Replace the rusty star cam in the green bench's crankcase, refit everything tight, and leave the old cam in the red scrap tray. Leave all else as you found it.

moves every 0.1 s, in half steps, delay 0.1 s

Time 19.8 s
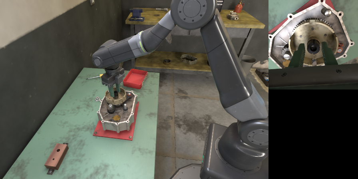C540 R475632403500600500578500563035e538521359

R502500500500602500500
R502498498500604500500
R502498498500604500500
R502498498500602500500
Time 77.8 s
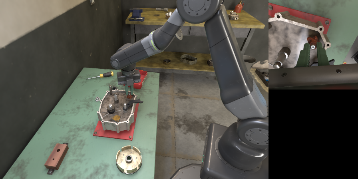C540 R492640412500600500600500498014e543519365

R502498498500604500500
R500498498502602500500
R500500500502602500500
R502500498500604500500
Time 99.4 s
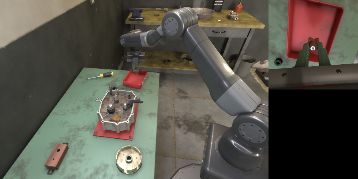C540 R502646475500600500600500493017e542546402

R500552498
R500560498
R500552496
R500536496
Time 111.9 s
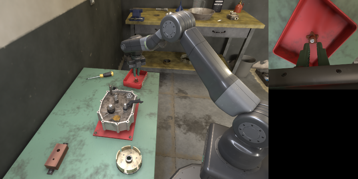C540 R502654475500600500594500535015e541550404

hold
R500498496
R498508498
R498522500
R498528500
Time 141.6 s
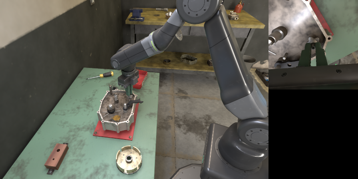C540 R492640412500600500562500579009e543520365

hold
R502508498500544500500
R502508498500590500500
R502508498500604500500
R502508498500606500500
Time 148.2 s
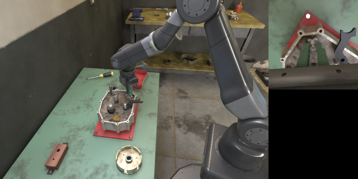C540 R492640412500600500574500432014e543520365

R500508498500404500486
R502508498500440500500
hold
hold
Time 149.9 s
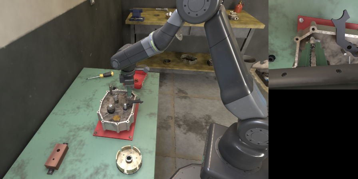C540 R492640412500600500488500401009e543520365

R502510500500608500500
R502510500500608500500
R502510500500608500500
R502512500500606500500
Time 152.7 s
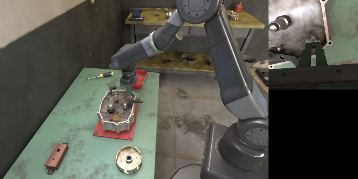C540 R492640412500600500533500594009e543520365

hold
hold
hold
hold
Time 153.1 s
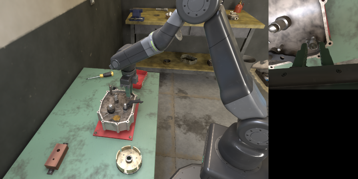C540 R492640412500600500533500594025e543520365

R502498498
hold
hold
R500474496500494500500
R499452488500486500500
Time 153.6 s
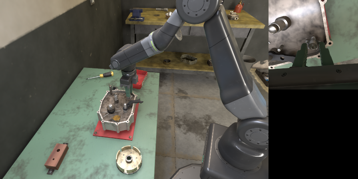C540 R492638412500600500532500595025e544519365

R496450464500478500500
R492462437500474500500
R487476419500472500500
R485486411500470500500
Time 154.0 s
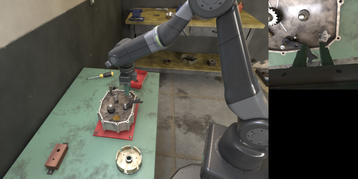C540 R489629397500600500511500599025e548513356

R487496421500470500500
R491506441500472500500
R496522470498478500500
R501536490498486500500
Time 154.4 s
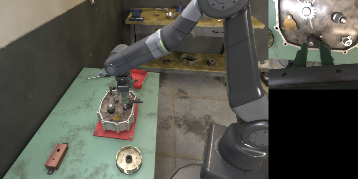C540 R487631386500600500493500600025e547512350

R502540500
R502536500500498500500
R502520500
hold
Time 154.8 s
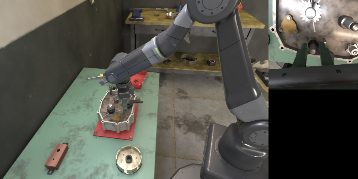C540 R487639387501600500490500599025e543515352

hold
R502500500500500502475
hold
R502498498500500500500
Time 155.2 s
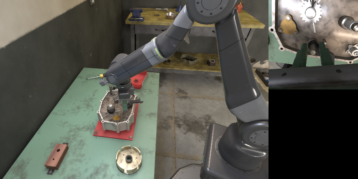C540 R487639387500600500490500599025e543515352

hold
hold
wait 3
R502488500
R502478500
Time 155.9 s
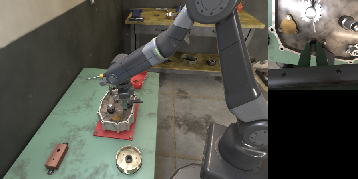C540 R487639386500600500490500599011e544515351

R502468500
R502468500500496500500
R502472500500478500500
R502482500500458500500
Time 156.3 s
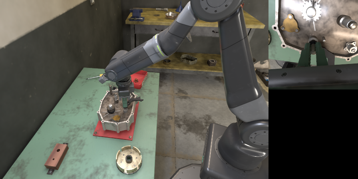C540 R488634386500600500482500598011e547513351

R502490500500450500500
R500494500502450500500
R500494500502448500500
R502494500500448500500
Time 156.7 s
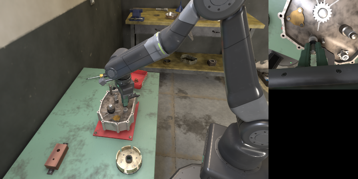C540 R488633386500600500451500587011e547513350

R502496500500450500500
R502498500502452500500
R502508500502470500500
R502520500
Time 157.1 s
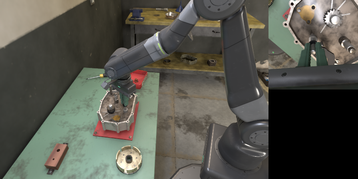C540 R488633386500600500423501563011e546513351

R502528500
R502526500
R502522500
R502522500
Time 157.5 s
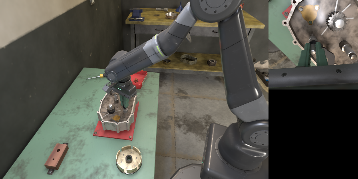C540 R488637386500600500422500562011e544515351

R502522500
R502522500
hold
hold
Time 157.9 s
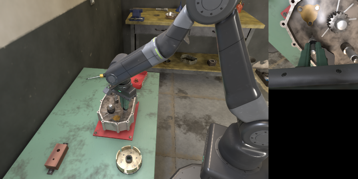C540 R488640386501600500422501562011e543516352

R502508500
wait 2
R502500500
R502500500500500502514
hold
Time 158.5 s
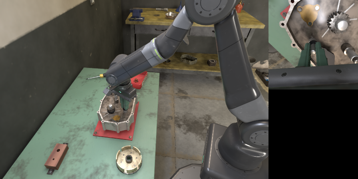C540 R488640386500600500421500562011e543516352

hold
hold
R502498500
R502498500
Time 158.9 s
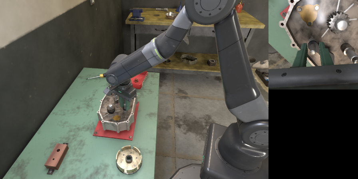C540 R487640386500600500422500562025e543516352

hold
hold
R502468498500494500500
R502440496500486500524
R505442478500478500500
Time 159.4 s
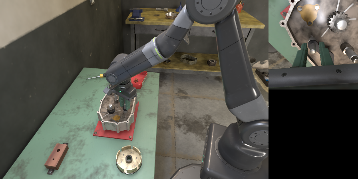C540 R487635386500600500419500559025e547513350

R505462456500470500500
R506490428500466500500
R511514407500466500500
R510530398500466500500
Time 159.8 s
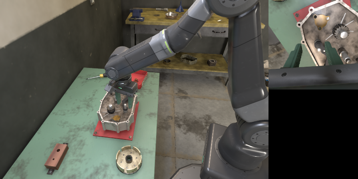C540 R489630371500600500407500536049e551509343

R510540398500466500500
R512548403500466500500
R511554407500466500500
R511560410498466500500
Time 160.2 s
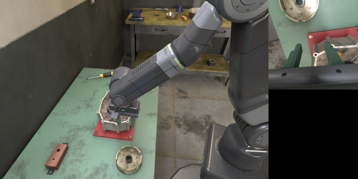C540 R491639352500600501401500514049e547511333

R509562416498466500500
R508554432498466500500
R507540448498468500500
R506520472500482502500
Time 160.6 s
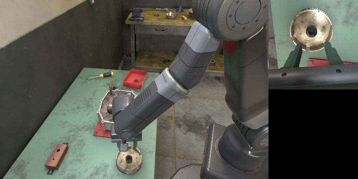C540 R492652335501600500401501487049e540516324

R502504492500494502500
hold
hold
hold
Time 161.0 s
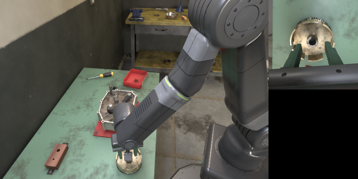C540 R492654333500600500402500481049e540516324

hold
R502498502
hold
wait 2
R504522502
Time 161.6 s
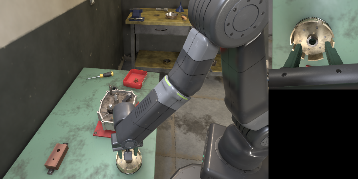C540 R492654333500600500402500482049e540516324

R506542502
R504546500
R504536500
R504520500
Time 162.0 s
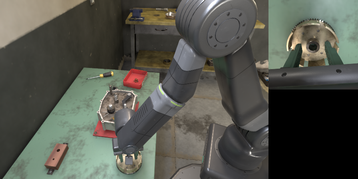C540 R493663333500600500402500482049e533521323

hold
hold
R502498500500500500460
R502498500500500500460
R502498502500500500460
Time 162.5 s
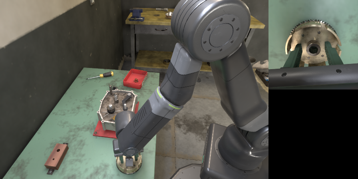C540 R493664333500600500402500482044e532522323

R502498502500500500467
hold
hold
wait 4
R502468502500492500500
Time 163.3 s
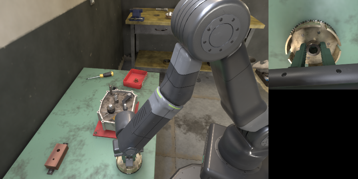C540 R493664333500600500402500482029e532522323

R500436506500482500500
R497412520500474502500
R492402538500468500500
R487406555500466500500
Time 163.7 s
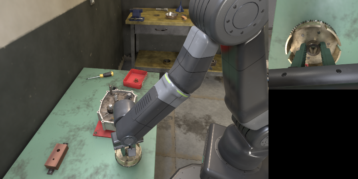C540 R491645339500600500408500460029e544513327

R484416567500466500500
R482428575500466500500
R479436581500466502500
R479446589500466502500
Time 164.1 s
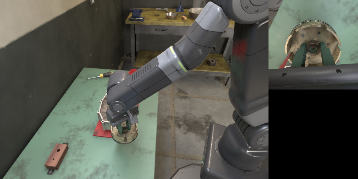C540 R488632354500600500420500440029e551509335

R479452593500466500500
R476460595500466500500
R476468595502466502500
R478476597502466500500
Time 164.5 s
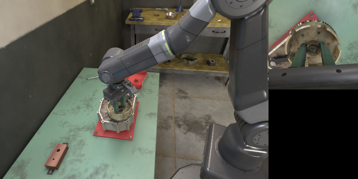C540 R482624375500600500438500421029e550510344

R476484599500466500500
R474490599500466502500
R478494595502466502500
R484504573502466500500
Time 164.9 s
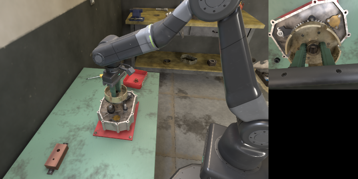C540 R477622397500600500461500408029e544516354

R489512547500468500500
R495506522500480500500
hold
hold
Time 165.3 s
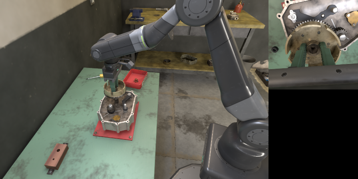C540 R475625404500600500476500403029e541519358

R502494498
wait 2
R502494498
R502494496
hold
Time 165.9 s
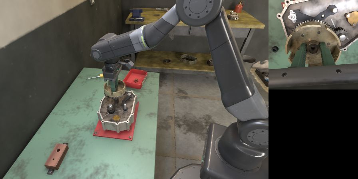C540 R475625403500600500476500403029e541519358

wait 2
R502496498
R502500498
R502508500
R502516500
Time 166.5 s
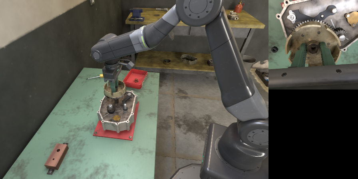C540 R475626403500600500476500403029e540519359

R502520498
R502520498
R502518498
R502518500
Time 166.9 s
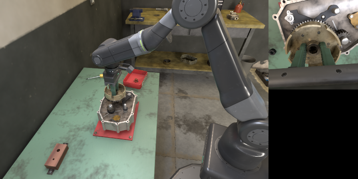C540 R475632403500600500476500403029e538521359

R502516500
R502514500
R502510498
R502506498
